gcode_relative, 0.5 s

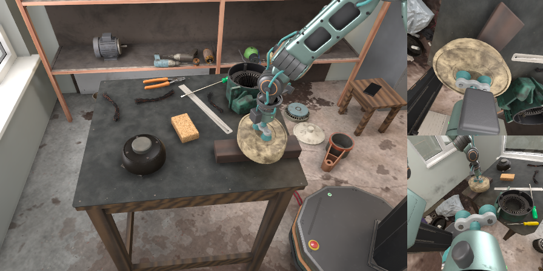R 453 -140 1125, 4 86 -50, 100 -5 -2, 40. L 498 250 900, -1 -1 -100, 81 -58 0, 0. Camera 356 885 1530, 33 -61 -72, -87 -50 2

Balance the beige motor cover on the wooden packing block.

T2 G91 G1 X0.0 Y-0.1 Z-14.2
